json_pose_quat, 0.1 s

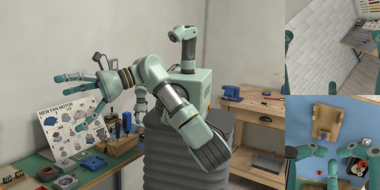R 422 -427 75, 3 -1 -100, -84 54 -3, 16, tips 0 -16 133, 14 8 133, -14 8 133. L 205 618 565, 74 60 -29, 63 -77 0, 142, tips 0 82 147, 71 -41 147, -71 -41 147. Base. Camera -249 1225 793, 35 -89 -28, -93 -37 0
{"right": {"position": [0.422, -0.427, 0.075], "rotation": [0.011, -0.479, 0.878, -0.012], "gripper": 0.016, "thumb": [0.000, -0.016, 0.133], "index": [0.014, 0.008, 0.133], "middle": [-0.014, 0.008, 0.133]}, "left": {"position": [0.205, 0.618, 0.565], "rotation": [0.200, -0.757, -0.270, -0.560], "gripper": 0.142, "thumb": [0.000, 0.082, 0.147], "index": [0.071, -0.041, 0.147], "middle": [-0.071, -0.041, 0.147]}, "base": [0.000, 0.000, 0.000]}

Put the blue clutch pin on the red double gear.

{"right": {"position": [0.444, -0.438, 0.061], "rotation": [0.001, -0.456, 0.890, -0.003], "gripper": 0.017, "thumb": [0.000, -0.017, 0.133], "middle": [-0.014, 0.009, 0.133]}, "left": {"position": [0.206, 0.619, 0.565]}}
